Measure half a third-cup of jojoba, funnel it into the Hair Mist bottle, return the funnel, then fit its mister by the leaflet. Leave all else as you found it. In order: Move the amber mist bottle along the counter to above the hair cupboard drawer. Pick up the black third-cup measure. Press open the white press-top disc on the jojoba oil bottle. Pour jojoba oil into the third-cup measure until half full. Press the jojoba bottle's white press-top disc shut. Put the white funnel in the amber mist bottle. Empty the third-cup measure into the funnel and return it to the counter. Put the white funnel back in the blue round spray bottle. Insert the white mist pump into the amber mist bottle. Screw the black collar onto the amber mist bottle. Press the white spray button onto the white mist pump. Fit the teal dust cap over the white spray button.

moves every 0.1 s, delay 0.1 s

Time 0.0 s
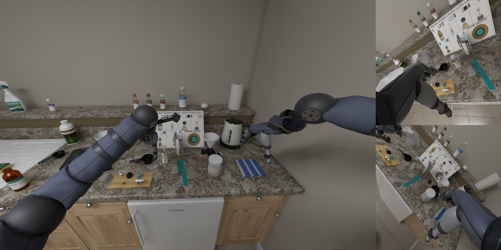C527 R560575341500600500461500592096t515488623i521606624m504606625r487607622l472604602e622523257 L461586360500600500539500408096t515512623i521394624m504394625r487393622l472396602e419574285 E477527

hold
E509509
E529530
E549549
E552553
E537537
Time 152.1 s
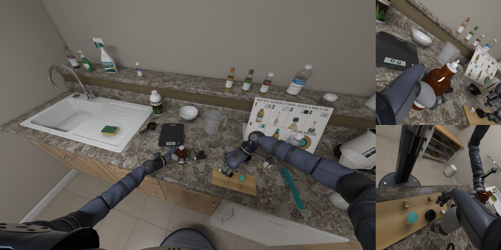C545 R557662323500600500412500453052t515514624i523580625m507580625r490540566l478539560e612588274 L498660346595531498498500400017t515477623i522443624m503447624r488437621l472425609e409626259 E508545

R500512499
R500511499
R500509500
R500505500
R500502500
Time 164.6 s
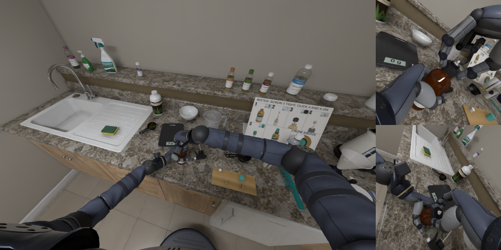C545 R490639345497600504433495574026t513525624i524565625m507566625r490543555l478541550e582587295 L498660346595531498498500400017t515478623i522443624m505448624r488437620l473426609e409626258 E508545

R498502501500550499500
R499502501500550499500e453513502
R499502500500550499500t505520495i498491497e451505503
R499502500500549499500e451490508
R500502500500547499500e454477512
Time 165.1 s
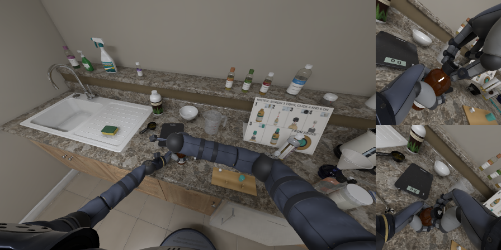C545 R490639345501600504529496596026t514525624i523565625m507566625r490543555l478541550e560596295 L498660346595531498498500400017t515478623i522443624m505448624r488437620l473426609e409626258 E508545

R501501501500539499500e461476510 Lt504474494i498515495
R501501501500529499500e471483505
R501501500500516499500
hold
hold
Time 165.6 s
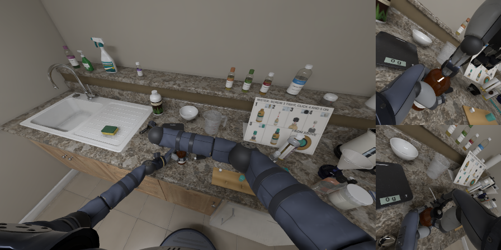C545 R490639345503600503578495562026t515525624i523565625m507566625r490543555l478541550e543587299 L498660346595530498497500400017t515478623i520442624m505448624r488437620l473426609e410626258 E508545

hold
hold
hold
hold
hold
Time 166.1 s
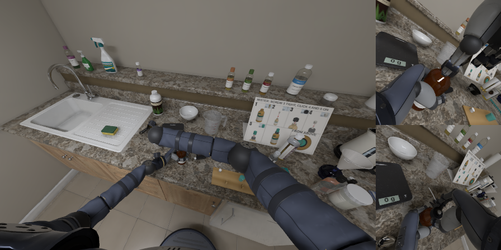C545 R490639345504600503579495561026t516525624i523565625m507566625r490543555l478541550e543587299 L498660346595531498497500400017t515478623i520442624m505448624r488437620l473426609e409626258 E508545

hold
hold
hold
hold
hold
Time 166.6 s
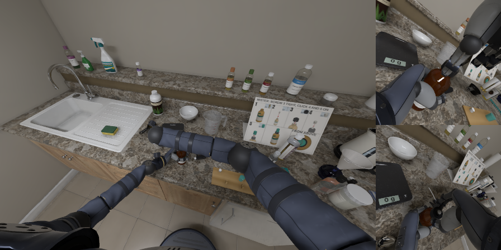C545 R490639345504600503579495561026t516525624i523565625m507566625r490543555l478541550e543587299 L498660346595531498497500400017t515478623i520442624m505448624r488437620l473426609e409626258 E508545

hold
hold
hold
hold
hold
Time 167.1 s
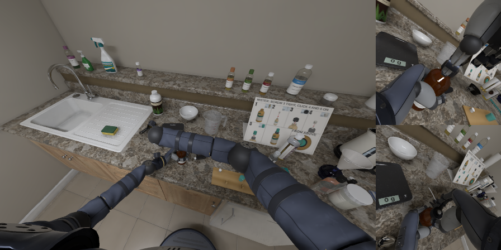C545 R490639345504600503579495561026t516525624i523565625m507566625r490543555l478541550e543587299 L498660346595531498497500400017t515478623i520442624m505448624r488437620l473426609e409626258 E508545

hold
hold
hold
hold
hold
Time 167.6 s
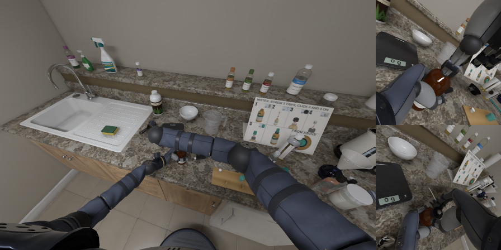C545 R490639345504600503579495561026t516525624i523565625m507566625r490543555l478541550e543587299 L498660346595531498497500400017t515478623i520442624m505448624r488437620l473426609e409626258 E508545

hold
hold
Rt502519495
Lt502474494m500504498l499502500
hold
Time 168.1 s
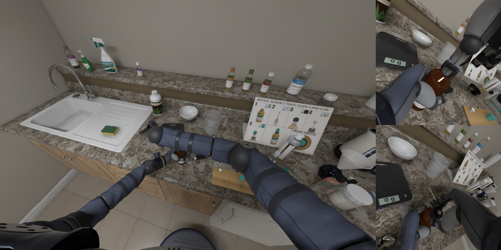C545 R490639345504600503579495561026t516525624i523565625m507566625r490543555l478541550e543587299 L498660346595531498497500400017t515478623i520442624m505448624r488437620l473426609e409626258 E508545

hold
hold
hold
hold
hold
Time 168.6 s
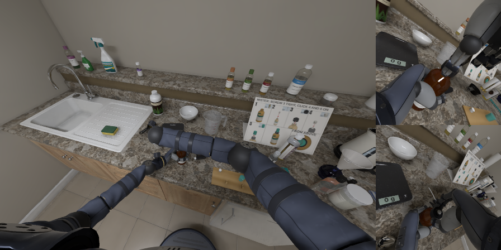C545 R490639345504600503579495561026t515525624i523565625m507566625r490543555l478541550e543587299 L498660346595531498498500400017t515478623i520442624m505448624r488437620l472426609e409626258 E508545

hold
hold
hold
hold
hold
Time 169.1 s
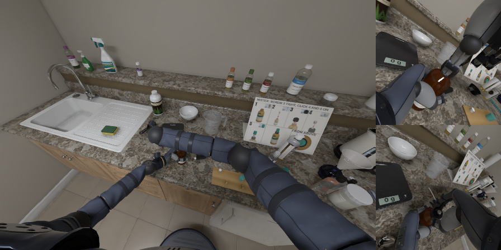C545 R490639345504600503579495561026t515525624i523565625m507566625r490543555l478541550e543587299 L498660346595531498498500400017t515478623i520442624m505448624r488437620l472426609e409626258 E508545

Rt501514497i499493498m499492497
R500501500t500504499i500498499m500497499
Rt500499500i500501500m500501500
R500501500500499500500t500498500i500502500m500502500
Rt500497500i500503500m500503500 Ll501503500
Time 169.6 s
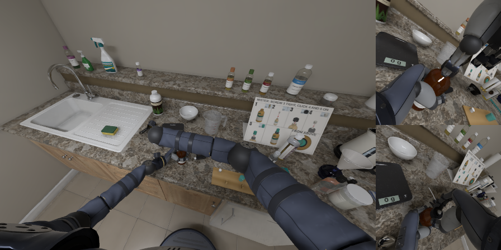C545 R490639345504600503579495561028t515524624i523566625m507567626r490543555l478541550e543587299 L498660346595531498498500400017t515478623i520442624m505448624r488437620l472426609e409626258 E508545

R500500500500497500500t500496500i500505500m500505500r500500501
R499500499500488500500t500491500i500511500m500511499r500499502l500499501 L500501500
R500500499500476500500t500493500r500498506l501498505 Li500515495
R501500500500464500500m500505500r500499504l500499504e537491506
R501499500500454500500r500499506l501499506
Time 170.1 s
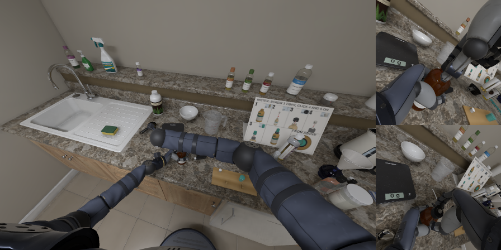C545 R490640345503600503566495575047t515515624i523577625m507578625r490542558l478540552e548587300 L498660346595531498498500400017t515478623i520442624m505448624r488437620l472426609e409626259 E508545

R501500498500450500500r500499505e549485504
R501500498500450501500l501499504
R500499499500450501500l500500502
R500499499500450501500r500500501e540480497 Li500516494
R501499499500450501500
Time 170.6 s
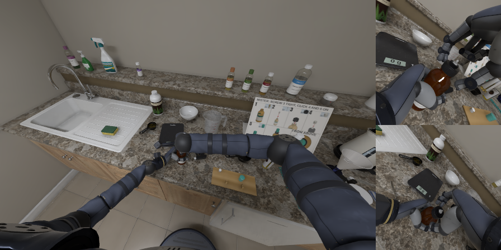C545 R489640345500600505489495599050t515514624i523579625m507579625r490540565l479539559e573580301 L498660346595531498498500400017t515478623i520442624m505448624r488437620l472426609e409626259 E508545

R501499500500452501500e519468502
R501499501500462501500
R501498502500472501500
R500499501500475501500
R500499502500476500500
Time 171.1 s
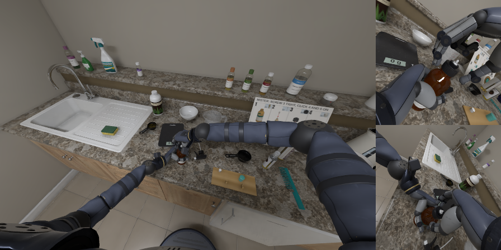C545 R490640344497600503416496554050t515514624i523579625m507579625r490540566l479539560e582565302 L498660346595531498498500400017t516478623i520443624m505448624r488437620l472426609e409626259 E508545

R501499502500475500500e500517497
R501499501500473500500e498535494
R501500500500471500500e492539493
R501501500500468500500t500505500i500496500m500495500e481535496
R501501500500460500500
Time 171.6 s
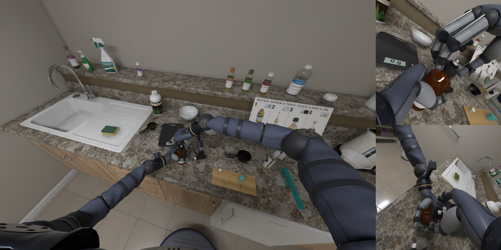C545 R490639344496600501400496507050t515514624i523579625m507579625r490540566l479539560e579576300 L498660346595531498498500400017t516478623i520443624m505448624r488437620l472426609e409626259 E508545

R500501501500456500500t500505500i500495500m500495500
R499500501500461500500t500504500i500496500m500495500
R499500500500472500500i500496500m500495500
R500499500501486500500t500503500i500496500m500495500 Lt500474494m500503499r500504499
Rt500503500i500496500m500495500
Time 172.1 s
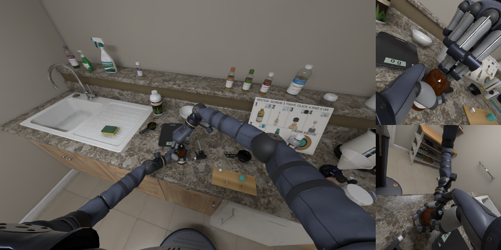C545 R490640344495600497416494446037t515520624i523573625m507572625r490540566l479539560e559580303 L498660346595531498498500400017t516478623i520443624m505448624r488437620l472426609e409626259 E508545

R502500501t500503500i500496500m500495500
R501500501500501499500t500503500i500496500m500498500 Lt501474494i500514495m500504498
Rt500499500i500496500m500500499
R499501500500504500500i500496500
R500500500500515500500i500496500
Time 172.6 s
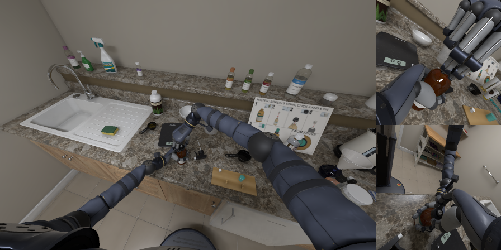C545 R490639344496600498420495440029t515523624i523567625m507567626r490540566l479539560e557580303 L498660346595531498498500400017t515478623i521443624m505448625r488437621l473426609e409626259 E508545

R501500500500526500500t500506499i500499499m500497499
R501501500500537500500t501515497i499496498m499493498r500500498l500500498
R500501500500544500500t502521495i499492498m499489497r500500497l501500497
R500500500500542500500i499491497m499489496
R499500500500537500500m500488496r500500497l501501497
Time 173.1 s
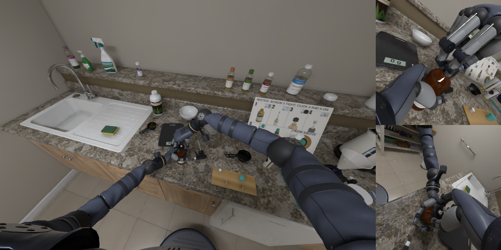C545 R490640344496600500401496491026t515525624i523564625m506567625r490540564l479539558e575582299 L497660346595531497498500400017t515478623i521443624m505448625r488437621l473426609e408626259 E508545

R499501500500535501500t501519495i499491497r500500497e517495496
R499501500500534501500t501518495l500500498
R499500499500534500500t501513497i499495499m499491497r500500497l500500498
R499501500499535500500l500500498
R499501501499540500500t502515497i499494499m499490497r499501497l500501498
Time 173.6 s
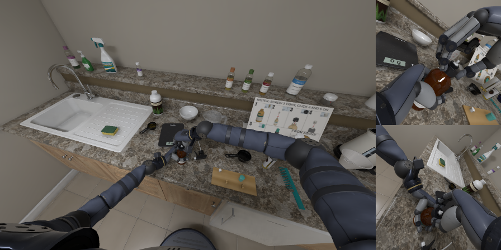C545 R490640344497600503416496555025t515525624i524564625m507567625r491540560l479540554e584580297 L498660346595531497497500400017t515478623i521443624m505448625r488437621l473426609e409626259 E508545

R499501501500545500500t502517496i499492498m500489496l500501498
R499501501501548500500t502519494i499491497m500488495
R499501501500550499500i498491497r500501499l500501499
R499501502499551499500t502519495
R499501502499552499500r500502499e448509502
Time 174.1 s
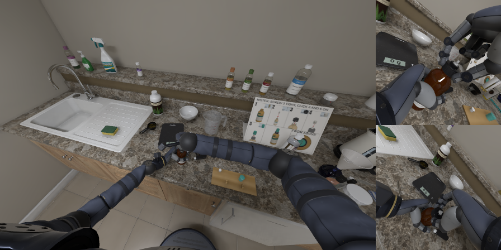C545 R489640345499600505486495599025t515526624i524564625m507567625r490541557l478541552e572592296 L498660346595531498497500400017t515478623i521443624m505448625r488437621l473426609e409626259 E508545

R499501500499551499500e448491509
R500501500500549498500e451481510
R501501500500542498500e457481507
R501501500499531499500t502516496i499493498m499489496e468485504
R501500500499517499500t501512497i499494498m499491497 Lt503474494r500505498
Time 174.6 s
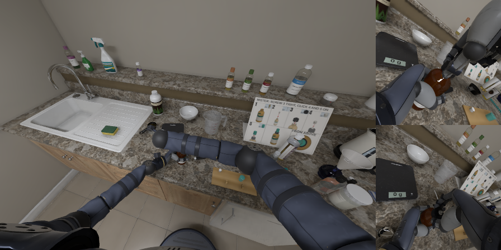C545 R490640346503600504570495572025t515525624i523564625m507567625r490543556l478542551e547589299 L498660346595531498497500400017t515478623i521443624m505448625r488437621l473426609e409626259 E508545

hold
hold
Rt501514497i499493498m500489496
Rt501516496i499492498m500488496
Rt501518495i499491497
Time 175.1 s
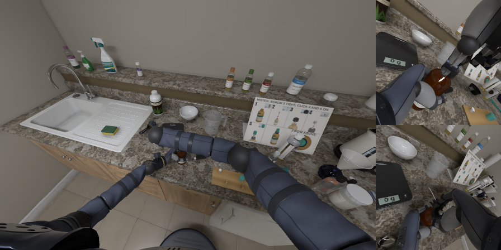C545 R490640346504600502579495561026t515526624i523564625m506568625r490543556l478542551e542587299 L498660346595531498498500400017t515478623i521443623m505448624r488437621l473426609e409626259 E508545

Rt500509498i499496499m499494498
Rt500499500i500501500m499500500
Rt500498500i500502500m500502500
Rt500497500i500503500m500503500
R500501500500499500500t500496500i500503500m500503499
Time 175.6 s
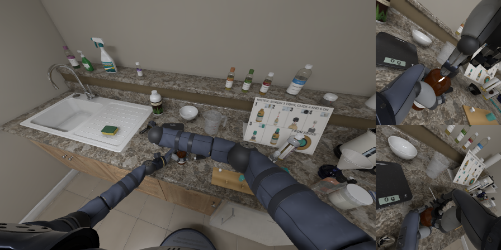C545 R490640346504600502579495561028t515525624i524566625m506569626r490543556l478542551e542587299 L498660346595531498498500400017t515478623i521443624m505448624r488437621l473426609e409626258 E508545

Rt500492500i500511500m500508499r500499502l500499501
R500500500500492500500t500492501i500512500m500508500r500499504l501497503
R500499500500481500500i500508500m500506500l501498505
R501499500501469500500r500499506l500499503e533492506
R501500499500457501500r500499505l500500502
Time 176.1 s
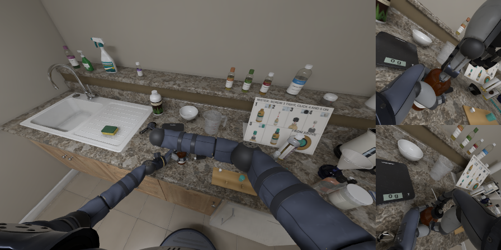C545 R490640345504600503569495572049t515515625i524579625m506579625r490542560l479539554e547587300 L498660346595531498498500400017t516478623i521443624m505448624r488437621l473426609e409626259 E508545

R501500498500451500500r500499505l500500502
R500499499500450500500r500500502e549484502
R500499499500450501500r500500501l500500502
R500500499500450501500r500500501e543481497
R501500499500450501500l501500502
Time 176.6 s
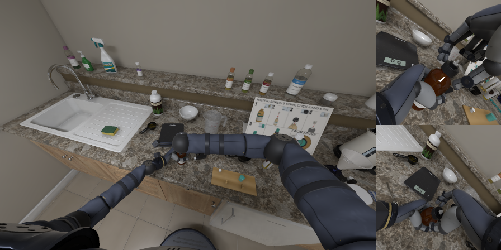C545 R489640345500600505487495599050t515514625i524579625m506579625r490541565l478539558e571580301 L498660346595531498498500400017t516478623i521443624m505448624r488437621l473426609e409626259 E508545

R501499499499451501500e524473500
R501499500499458501500e511467504
R501498502500468501500
R500498503500475501500
R500499502500477501500
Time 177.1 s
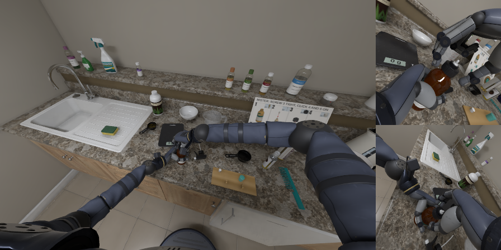C545 R490640344497600503418496557050t515514625i524579625m506579625r490540566l479539559e581565302 L498660346595531498498500400017t516478623i521443624m505448624r488437621l473426609e409626259 E508545

R501499502501477501500
R501499501500475500500e501527495
R501500501500472500500e497538493
R501501500500471500500t500501500i500499500m500499500e489538494
R501501501500466500500t500505500i500495500m500495500e476532497
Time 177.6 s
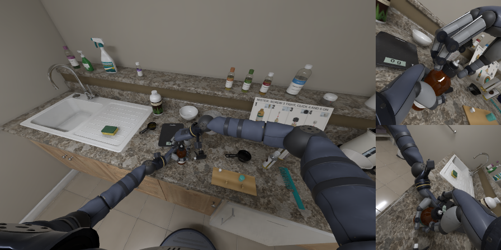C545 R490640344496600501401496514050t515514625i524579625m506579625r490540566l479539559e580573301 L498660346595531498498500400017t516478623i521443624m505448624r488437621l473426609e409626259 E508545

R500501501500457500500
R500500500500457500500t500505500i500495500m500495500
R499500500501465500500t500505500i500495500m500495500 Lt501474494i499513496
R500500501501478499500t500505500i500495500m500495500
R500499501500491499500t500505499i500495500m500495500
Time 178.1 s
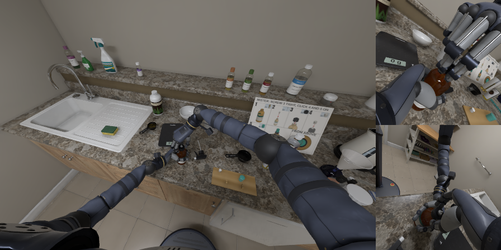C545 R491640344495600498416495446037t515520625i524572625m506573625r490540566l479539559e561581302 L498660346595531498498500400017t516478623i521443624m505448624r488437621l473426609e409626259 E508545

Rt500506499i500495500m500495500
R501500500t499500500i500495500m500495500
Ri500495500m500500499
Ri500495500m500501500
R500500500500508500500i500495500
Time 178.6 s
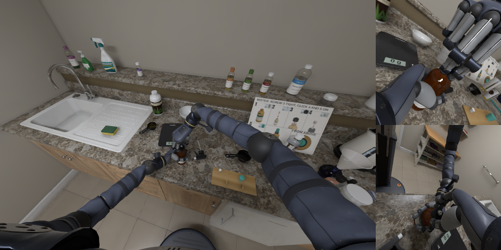C545 R490640344496600497420495440029t515522625i524565625m506567625r490540566l479539559e557580303 L498660346595531498498500400017t516478623i521442624m505448624r488437621l473426609e409626259 E508545

R500500500500520500500t500508498i499498499m500497499r500500499
R501501500500532500500t501514497i499496498m500493498r500500497l500500498
R501501500500541500500t503520495i498493497m500491497
R500500500500542500500t503521495i498490497m500490497r500500497l501500497
R499500500500539500500t504521494i498489496m499489496r500500497
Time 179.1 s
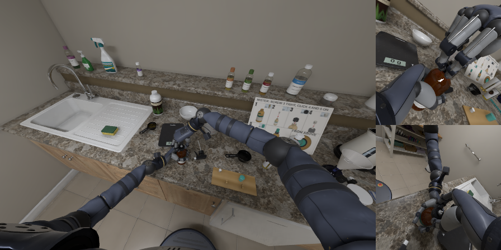C545 R490640344496600500402496481026t514525624i524564625m506568625r490540564l479539558e573583300 L498660346595531498497500400017t516478623i521442624m505448624r488437621l473426609e409626259 E508545

R498500500500536500500t503519495i499490497m499490497r500500497l501500497
R498501499500534500500t503520495r500500497e515499495 Lt500474494i499515495m500503499l500502500
R499501499500534500500t503519495m500491497r500500497l500500498e508512492
R500500499500535500500t503516496i498492498m500492497l500500498
R499501500500538500500t503518495i498491497m500491496r500501497
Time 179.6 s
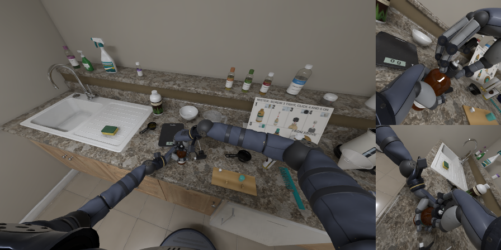C545 R490640344497600503412496548025t514525624i524563625m506568625r491540560l479539554e584583296 L498660346595531497497500400018t515478623i520442624m505447625r488437621l472426609e409626259 E508545

R498501501500543500500t504520494i498490496m500489496l500501498
R498501501500547500500t504521494i498489496
R499501502500550500500r499501499l500501499
R499500502500548499500l500501499e459516501
R500500501500540499500
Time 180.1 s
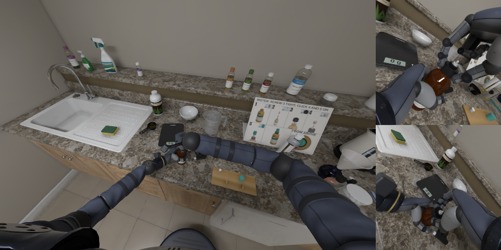C545 R489640345498600505476495597025t515526624i524563625m506568625r490541557l479540552e574595294 L498660346595531498498500400018t514478623i520442624m505447625r488437621l472426609e409626259 E508545

R500500500500528499500r500502499l500501500
R501500500499514499500
hold
R501500500500501499500
Rt507520494i498491497m499487495
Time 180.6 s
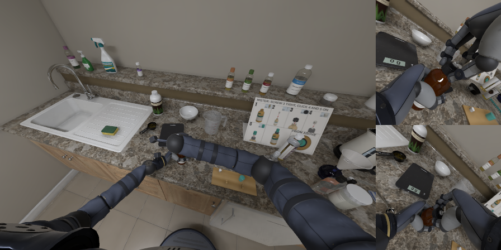C545 R489640345501600505518495598024t512526624i524562625m506568626r490543556l478542551e562598294 L498660346595531497497500400018t514478623i520442624m505447625r488437621l472426609e409626259 E508545

hold
Lt503474494m500504498l499502500
hold
hold
Rt508519494
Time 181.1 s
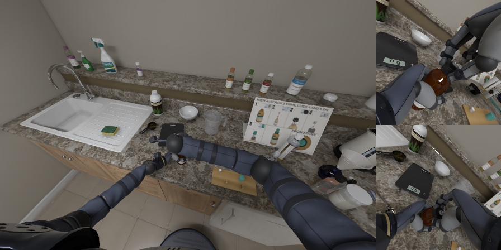C545 R489640345501600505518495598024t513527624i524562625m506568626r490543556l478542551e562598294 L498660346595531497497500400018t515478623i520442624m505448625r488438621l472426609e409626259 E508545

hold
hold
hold
hold
hold
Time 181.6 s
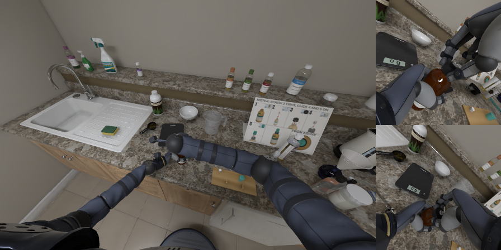C545 R489640345501600505518495598023t515527624i524562625m506568626r490543556l478542551e562598294 L498660346595531497497500400018t515478623i520442624m505448625r488438621l472426609e409626259 E508545

hold
hold
hold
hold
hold
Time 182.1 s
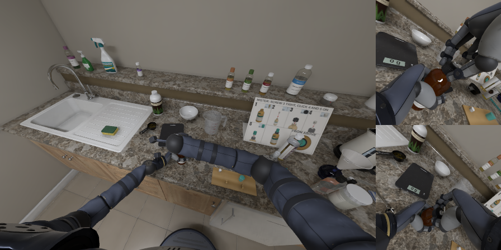C545 R489640345501600505518495598023t515527624i524562625m506568625r490543556l478542551e562598294 L498660346595531497497500400018t515478623i520442624m505448625r488438621l472426609e409626259 E508545

hold
Li500516494m500503499l501503500
hold
hold
Li499514495
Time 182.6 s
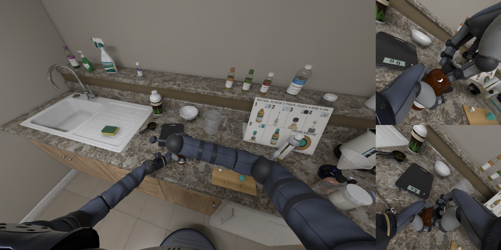C545 R489640345501600505518495598023t515527624i524562625m506568625r490543556l478542551e562598294 L498660346595531497497500400017t515478623i521443624m505448625r488438621l473426609e409626259 E508545

hold
hold
hold
hold
hold
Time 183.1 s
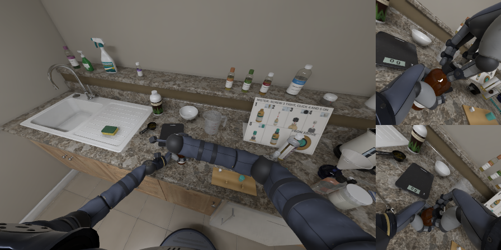C545 R489640345501600505518495598023t515527624i524562625m506568625r490543556l478542551e562598294 L498660346595531497497500400017t515478623i521443624m505447625r488438621l473426609e409626259 E508545

hold
hold
Rt506518495m500486494
hold
hold
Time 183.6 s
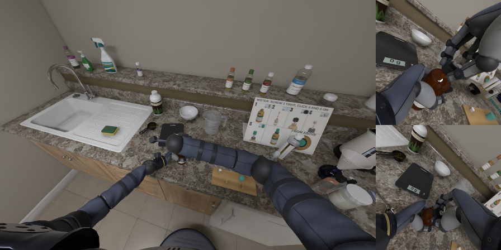C545 R489640345501600505518495598023t515527624i524562625m506568625r490543556l478542551e562598294 L498660346595531497497500400017t515478623i521443624m505447625r488438621l473426609e409626259 E508545

hold
hold
hold
hold
hold
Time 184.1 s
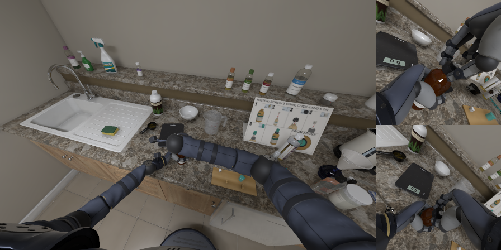C545 R489640345501600505518495598023t515526624i524562624m507568625r490543556l478542551e562598294 L498660346595531497497500400017t515478623i521443624m505447625r488438621l473426609e409626259 E508545

hold
hold
hold
hold
hold
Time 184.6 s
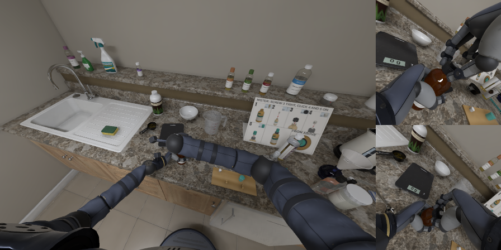C545 R489640345501600505518495598023t515526624i524562624m507568625r490543556l478542551e562598294 L498660346595531497497500400017t515478623i521443624m505447625r488438621l473426609e409626259 E508545

hold
hold
R500500500500501500500
R500500500500507500500
R500500500500514500500e487500501 Lt504474494i499513496m500504498l499502500
